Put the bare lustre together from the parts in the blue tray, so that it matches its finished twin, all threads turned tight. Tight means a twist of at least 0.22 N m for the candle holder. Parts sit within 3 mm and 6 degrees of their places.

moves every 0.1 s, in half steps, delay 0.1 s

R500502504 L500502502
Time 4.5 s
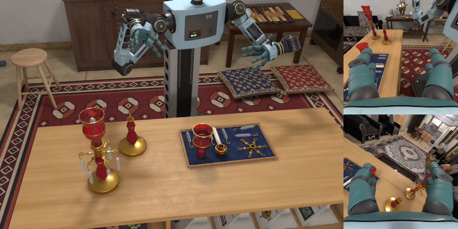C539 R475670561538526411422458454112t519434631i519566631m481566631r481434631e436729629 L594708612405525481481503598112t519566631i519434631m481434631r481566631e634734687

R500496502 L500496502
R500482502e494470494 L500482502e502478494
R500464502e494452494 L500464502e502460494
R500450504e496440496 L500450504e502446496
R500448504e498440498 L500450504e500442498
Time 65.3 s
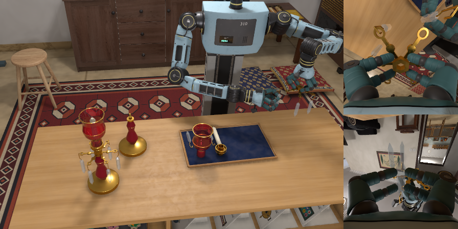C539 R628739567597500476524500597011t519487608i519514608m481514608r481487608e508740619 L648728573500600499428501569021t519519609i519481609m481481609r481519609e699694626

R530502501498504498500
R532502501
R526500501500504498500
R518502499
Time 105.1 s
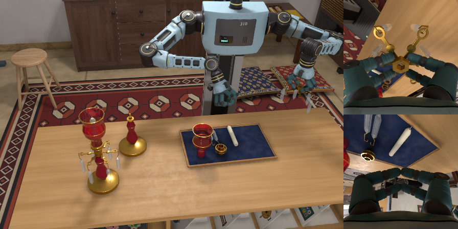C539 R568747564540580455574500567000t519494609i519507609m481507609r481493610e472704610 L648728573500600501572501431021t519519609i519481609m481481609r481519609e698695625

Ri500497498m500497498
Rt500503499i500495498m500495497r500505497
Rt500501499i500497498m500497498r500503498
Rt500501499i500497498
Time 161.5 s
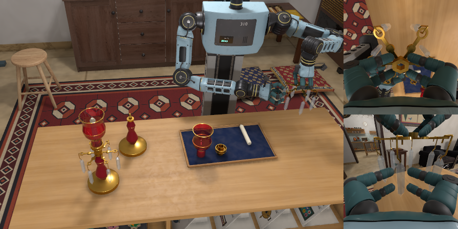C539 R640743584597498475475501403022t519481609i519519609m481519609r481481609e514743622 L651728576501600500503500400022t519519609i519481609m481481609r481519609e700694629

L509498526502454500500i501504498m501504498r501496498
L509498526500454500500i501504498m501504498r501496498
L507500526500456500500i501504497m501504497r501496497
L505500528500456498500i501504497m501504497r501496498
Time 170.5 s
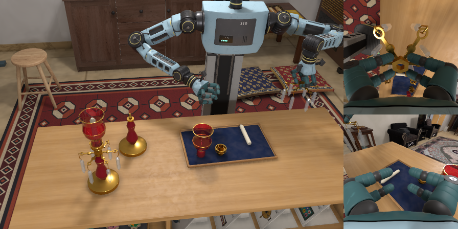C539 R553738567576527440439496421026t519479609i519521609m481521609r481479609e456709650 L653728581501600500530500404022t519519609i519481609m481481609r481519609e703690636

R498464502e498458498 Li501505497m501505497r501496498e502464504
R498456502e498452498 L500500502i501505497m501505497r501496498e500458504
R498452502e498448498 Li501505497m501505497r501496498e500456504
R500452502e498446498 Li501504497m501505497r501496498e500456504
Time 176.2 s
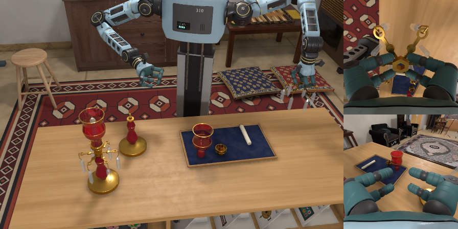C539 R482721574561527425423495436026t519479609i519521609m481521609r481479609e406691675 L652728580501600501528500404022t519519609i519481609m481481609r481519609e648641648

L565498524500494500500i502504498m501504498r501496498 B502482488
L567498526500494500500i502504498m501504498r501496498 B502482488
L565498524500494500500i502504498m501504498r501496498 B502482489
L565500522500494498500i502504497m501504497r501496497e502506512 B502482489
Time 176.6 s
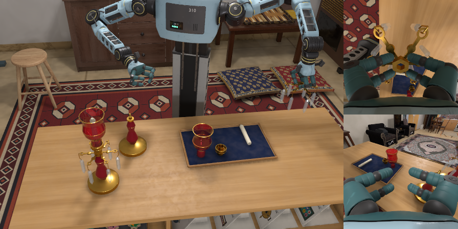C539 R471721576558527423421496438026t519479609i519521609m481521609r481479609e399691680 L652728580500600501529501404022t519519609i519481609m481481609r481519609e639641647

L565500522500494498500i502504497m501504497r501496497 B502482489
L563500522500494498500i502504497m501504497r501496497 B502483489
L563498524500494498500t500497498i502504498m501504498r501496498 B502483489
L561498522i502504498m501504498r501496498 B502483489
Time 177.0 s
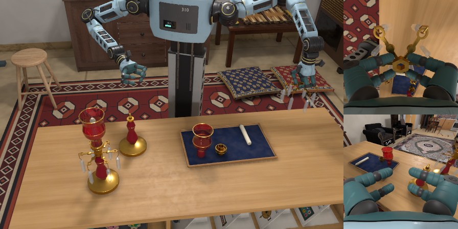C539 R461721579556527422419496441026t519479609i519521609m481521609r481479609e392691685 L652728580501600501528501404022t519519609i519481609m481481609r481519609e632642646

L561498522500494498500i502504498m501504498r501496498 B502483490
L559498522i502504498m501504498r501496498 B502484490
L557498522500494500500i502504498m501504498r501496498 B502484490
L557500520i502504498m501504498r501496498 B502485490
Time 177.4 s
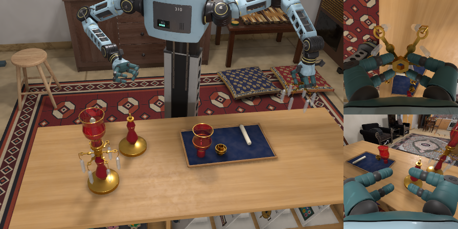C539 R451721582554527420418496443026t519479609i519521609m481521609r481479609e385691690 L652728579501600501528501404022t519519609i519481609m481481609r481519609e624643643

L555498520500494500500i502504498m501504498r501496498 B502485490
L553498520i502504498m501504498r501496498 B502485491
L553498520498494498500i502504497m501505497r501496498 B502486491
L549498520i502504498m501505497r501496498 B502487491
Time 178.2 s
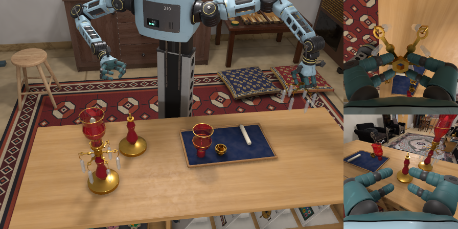C539 R435721587549527417415495448026t519479609i519521609m481521609r481479609e374691699 L653728579501600501528500404022t519519609i519481609m481481609r481519609e612647638

L539498515500496498500i502504498m501505497r501496498 B501489493
L539498515i502504498m501505497r501496498 B502489493
L538500513500496500500i502504498m501505497r501496498 B502490494
L534498513i502504498m501505497r501496498 B501491494
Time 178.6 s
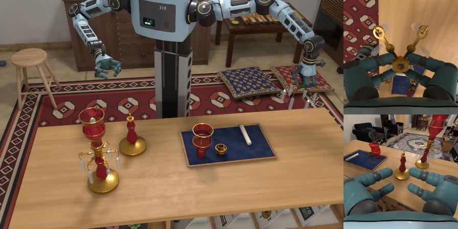C539 R428721590547527416414495450026t519479609i519521609m481521609r481479609e370691703 L653728579501600501528500404022t519519609i519481609m481481609r481519609e606649635

L532498513500496500500i502504498m501505497r502496498 B501491494
L532500513i502504498m501505497r502496498 B501492495
L528498513i502504498m501505497r502496498 B501493496
L526498511500498498500i502504498m501505497r502496498 B501493496
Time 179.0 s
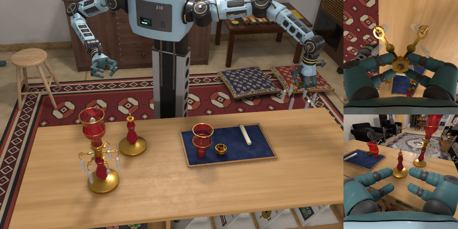C539 R423721592546527415413496451026t519479609i519521609m481521609r481479609e367691706 L653728579500600501528501404022t519519609i519481609m481481609r481519609e602651632

L524500509500498498500i502504498m501505497r502496498 B501493496
L520498509i502504498m501505497r502496498 B501494496
L516498509i502504498m501505497r502496498 B500495497
L516498509498498500500t500498499i502504498m501505497r502496498 B500496497
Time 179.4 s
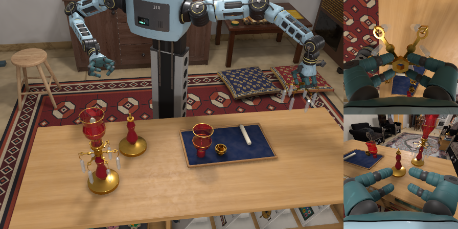C539 R420721593545527415412496452026t519479609i519521609m481521609r481479609e364691708 L653728579501600501528501404022t519519609i519481609m481481609r481519609e599653629

L514500506i502504497m501505497r502496498 B500497498
L510500506i502504497m501505497r502496498 B501498498
L506500504i502504498m501505497r502496498
L504498502i502504498m501505497r502496498 B500499499
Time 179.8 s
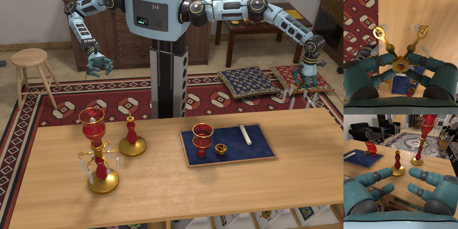C539 R418721594545527415412495453026t519479609i519521609m481521609r481479609e363691709 L654728579501600500528500404022t519519609i519481609m481481609r481519609e598654628

L502498502i502504498m501504497r502496498
Li502504498m501504497r502496498
Li502504498m501504497r502496498
Li502504497m501504497r502496497
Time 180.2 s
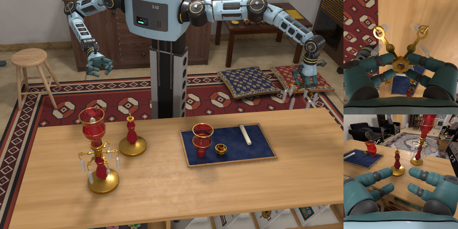C539 R418721594545527415412495453026t519479609i519521609m481521609r481479609e363691710 L654728579501600500528500404022t519519609i519481609m481481609r481519609e597654627

Li502504497m501504497r502496497
Li502504498m501504498r502496498
Li502504498m501504497r502496498
Li502504498m501504497r502496498
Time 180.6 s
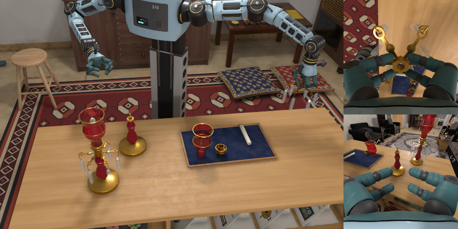C539 R418721594545527415412495453026t519479609i519521609m481521609r481479609e363691710 L654728579501600500528500404022t519519609i519481609m481481609r481519609e597654627

Li502504498m501504498r502496498
Li502504498m501504498r502496498
Li502504498m501504498r502496498
Li502504498m501504498r502496498
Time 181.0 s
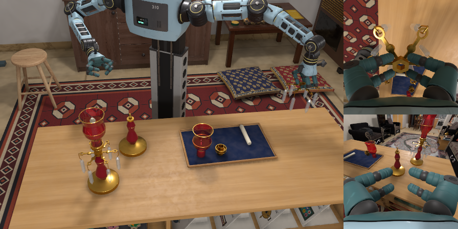C539 R418721594545527415412495453026t519479609i519521609m481521609r481479609e363691710 L654728579501600500528500404022t519519609i519481609m481481609r481519609e597654627

Li502504498m501504498r502496498
Li502504498m501504498r502496498
L494498502i502504498m501504498r502496498
L486498500500502500500i502504498m501504497r502496498
L474496497500504500500i502504498m501504497r502496498
L462496495500506500500i502504498m501504498r502496498
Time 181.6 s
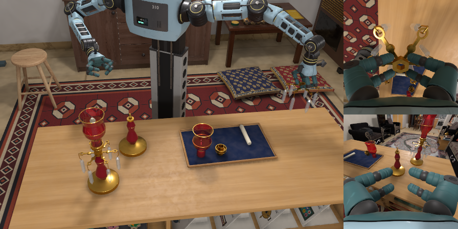C539 R418721594545527415412495453026t519479609i519521609m481521609r481479609e363691710 L653728579501600500528500404022t519519609i519481609m481481609r481519609e597654628

L446494492500508500500i502504498m501504498r502496498
L432492490500510500500i502504498m501504497r502496497
L414490487500514500500i502504498m501504497r502496497
L401488483500516500500i502504498m501504497r502496497
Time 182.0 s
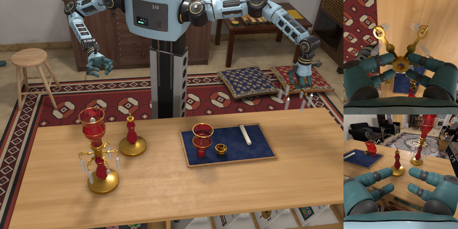C539 R418721594545527415412495453026t519479609i519521609m481521609r481479609e363691710 L646727577501600500524500403022t519519609i519481609m481481609r481519609e597650632

L387486480500518502500i502504498m501504498r502496498
L375482478500520502500i502504498m501504498r502496498
L369480475500522502500i502504498m501504498r502496498e489468526
L365480473500522502500i502504498m501504498r502496498
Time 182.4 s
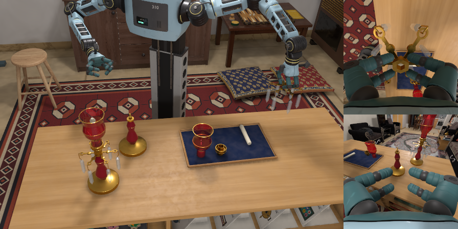C539 R418721594545527415412495453026t519479609i519521609m481521609r481479609e363691710 L630725574502600500515500401022t519519609i519481609m481481609r481519609e595643637

L363478475500522502500i502504498m501504498r502496498
L363478475500522502500i502504498m501504498r502496498
L363478475500522502500i502504498m501504498r502496498
L363478473500522502500i502504498m501504498r502496498
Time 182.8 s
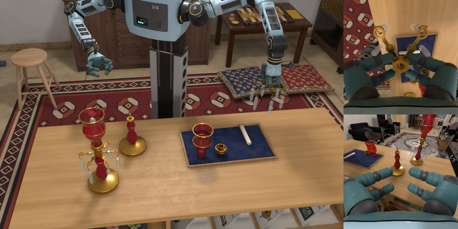C539 R418721594545527415412495453026t519479609i519521609m481521609r481479609e363691710 L609722570502600500503500400022t519519609i519481609m481481609r481519609e594638639

L363478475500522502500i502504498m501504498r502496498
L363476475500522502500i502504498m501504498r502496498
L363476475500522504500i502504498m501504498r502496498e503512468
L363476475500524504500i502504498m501504498r502496498
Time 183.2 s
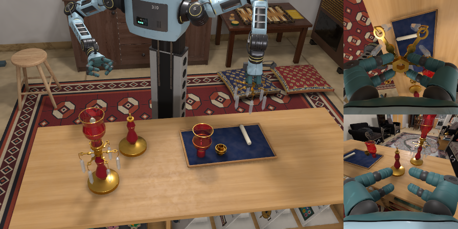C539 R418721594545527415412495453026t519479609i519521609m481521609r481479609e363692710 L587718565502600500491500400022t519519609i519481609m481481609r481519609e593637636

L363478473500522502500i502504498m501504498r502496498
L365478473500522502500i502504497m501504497r502496497
L365478475500522502500i502504497m501504497r502496497
L365476475500522502500i502504497m501504497r502496497
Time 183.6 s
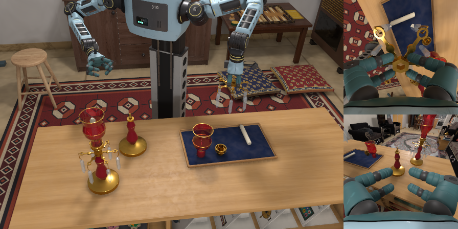C539 R418721594545527415412495453026t519479609i519521609m481521609r481479609e363691710 L566715561502600500479500402022t519519609i519481609m481481609r481519609e594640628

L365478475500522502500i502504498m501504498r502496498
L365478475500522502500t500497498i502504498m501504498r502496498
L365480475500522502500i502504498m501504498r502496498
L367480475500522502500i502504498m501504498r502496498e436674376
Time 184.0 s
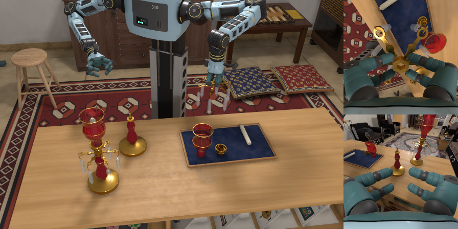C539 R418721594545527415412496453026t519479609i519521609m481521609r481479609e363691710 L544711556501600500466501406022t519519609i519481609m481481609r481519609e593652614

L367480475498520502500i502504498m501504498r502496498e412658381
L365480475498520502500i502504498m501504498r502496498e392608386
L361480477498522500500i502504498m501504498r501496498e386556394
L359480477498524500500i502504498m501504498r501496498e385518404
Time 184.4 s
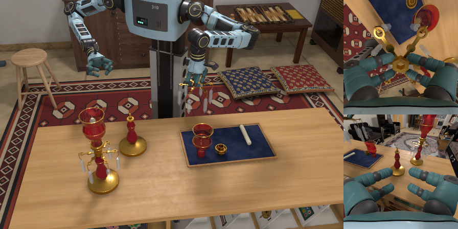C539 R418721594545527415412495453026t519479609i519521609m481521609r481479609e363691710 L523708552500600501456501410021t519518609i519481609m481481609r481519609e582677595

L361482477498524500500i502504498m501504498r501496498e387488414
L363484477498524500500t500498499i502504498m501504498r501496498e392468426
L365488477498522500500i502504497m501504497r501496497e394452436
L365490477498522502500i502504497m501504497r501496497e396442446
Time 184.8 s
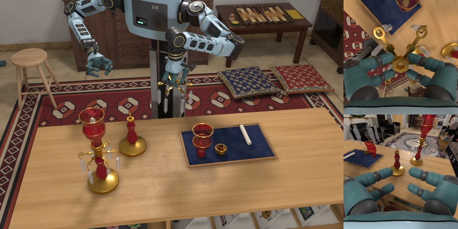C539 R418721594544527414412496453026t519479609i519521609m481521609r481479609e363691710 L501705547501600501445501417022t519518609i519481609m481481609r481519609e564678581

L365494477498522502500i502504497m501504497r501496497e390436454
L365496477498522502500i502504498m501504498r501496498e385440464
L369502477498522502500i502504498m501504498r501496498e379458474
L373510478498520504500i502504497m501504498r501496497e378474484
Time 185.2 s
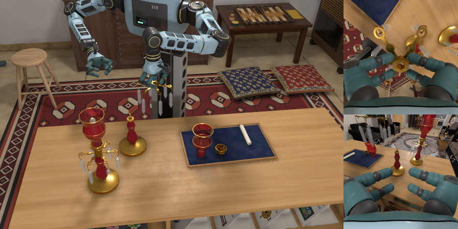C539 R418721594544527414412496453026t519479609i519521609m481521609r481479609e363691710 L479704543502600501435502424022t519519609i519481609m481481609r481519609e546670573

L385522480498520504500i502504497m501504498r501496497
L398534484498518504500i502504497m501504498r501496497
L420544489498516504500i502504497m501504498r501496497
L442556492498514502500i502504498m501504498r501496498
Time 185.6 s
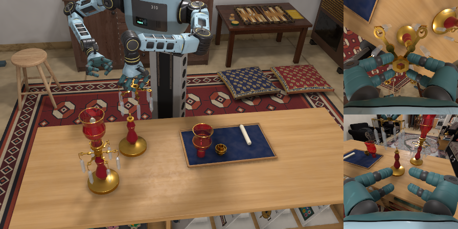C539 R417721594545527414412496453026t519479609i519521609m481521609r481479609e363691710 L459707540501600501427501432022t519519609i519481609m481481609r481519609e528667571

L464562495498510502500i502504498m501504498r501496498
L482564497498508502500i502504498m501504498r501496498
L494558500i502504497m501504498r501496497
L500548500i502504497m501504498r501496497
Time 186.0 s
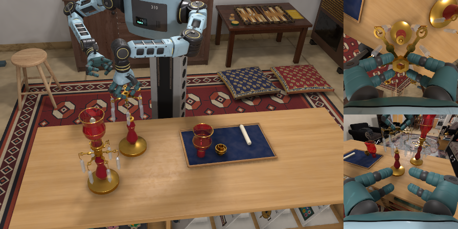C539 R417721594545527415412496453026t519479609i519521609m481521609r481479609e363691710 L451715539502600500422501437022t519519609i519481609m481481609r481519609e520670572

L502534500500502502500i502504497m501504498r501496497
Li502504498m501504498r501496498
Li502504498m501504498r501496498
Li502504498m501504498r501496498
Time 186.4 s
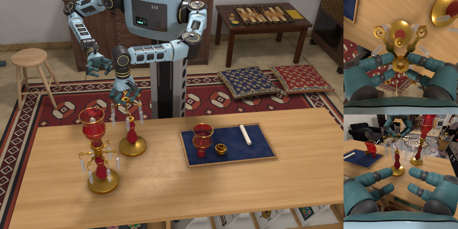C539 R418721594545527415412496453026t519479609i519521609m481521609r481479609e363691710 L451722539501600500422501438022t519519609i519481609m481481609r481519609e520672572

Li502504497m501504498r501495497
Li502504497m501504498r501495497
Li502504497m501504498r501496497
Li502504498m501504498r501496497
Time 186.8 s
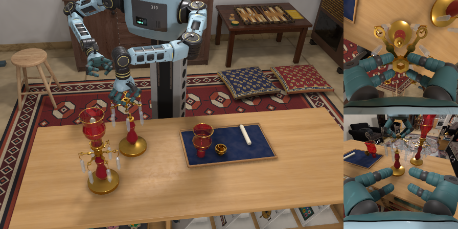C539 R418721594545527415412496453026t519479609i519521609m481521609r481479609e363691710 L451722538501600500421500438022t519519609i519481609m481481609r481519609e520673572

L504498502i502504498m501504498r501495497
L506498502i502504498m501504498r501495497
Li502505498m501504498r501496498
Li502505498m501504498r501496498
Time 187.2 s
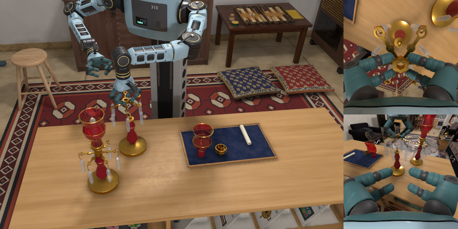C539 R417721594545527415412496453026t519479609i519521609m481521609r481479609e363691710 L451722538501600500421500438022t519519609i519481609m481481609r481519609e520673572

Li502504497m501504498r501496497
L502500500i502504497m501504498r501496497
Li502504497m501504498r501495497
Li502504497m501504498r501495497
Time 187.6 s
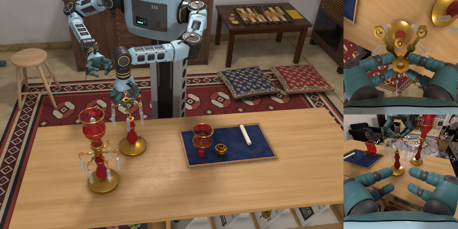C539 R418721594545527415412496453026t519479609i519521609m481521609r481479609e363691710 L451722538501600500421500438022t519519609i519481609m481481609r481519609e520673572

Li502504497m501504498r501495497
Li502504497m501504498r501496497
L502500502500498500500i502504498m501504498r501495498
L504504502500494500500i502504498m501504498r501495498
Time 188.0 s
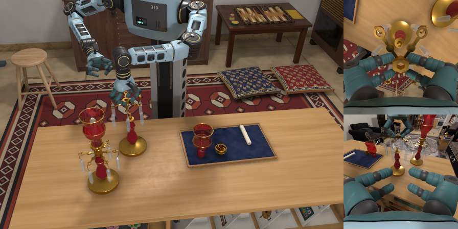C539 R418721594545527415412496453026t519479609i519521609m481521609r481479609e363691710 L451722538501600500421500438022t519519609i519481609m481481609r481519609e520673572

L506510500500486500500i502504498m501504498r501495498
L508518498498478500500i502504497m501504498r501496497
L508524498498472500500t500497499i500505498m500504498r500496498
L510534496498464500500m500503499r500498499
